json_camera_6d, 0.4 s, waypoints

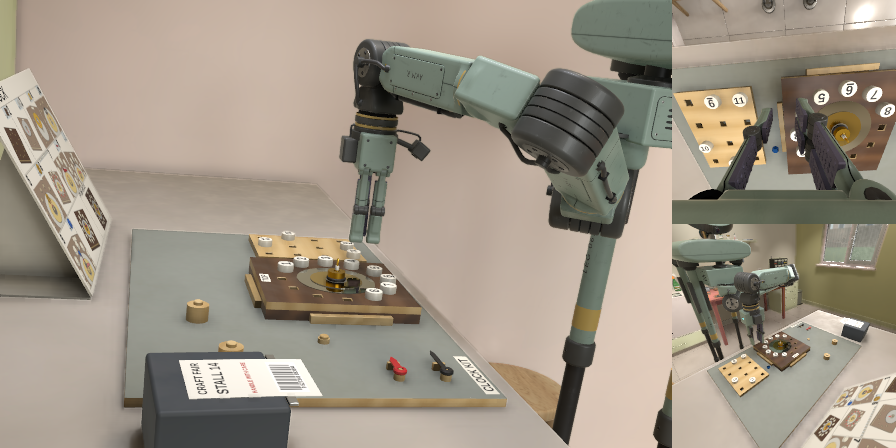R 41 5 1238, -11 97 23, 14 25 -96, 29. Base. Camera 383, 11 -97 -24
{"arm": {"position": [0.041, 0.005, 1.238], "rotation": [0.984, 0.077, 0.163, 0.139, 0.246, -0.959], "gripper": 0.029}, "base": [0.000, 0.000, 0.000]}

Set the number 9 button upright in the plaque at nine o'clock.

{"arm": {"position": [0.029, -0.006, 1.342], "rotation": [0.982, 0.076, 0.175, 0.151, 0.252, -0.956], "gripper": 0.029}, "base": [0.000, 0.000, 0.000]}
